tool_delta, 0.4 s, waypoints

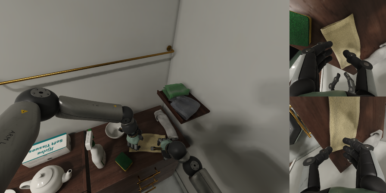R 111 725 327, -13 89 44, -4 -45 89, 28, tips 0 -24 145, 23 22 147, 0 22 147, -23 22 147. L -45 706 361, 12 98 16, 44 -19 88, 28, tips 0 24 145, 23 -22 147, 0 -22 146, -23 -22 147. Base. Head -8 42. Camera 808, 0 67 74, 100 0 0

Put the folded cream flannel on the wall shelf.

R503500494501501498500t500500500i500500500m500500500r500499500 L496509501501498511501t500500500i500500500m500500500r500500500 B500500500
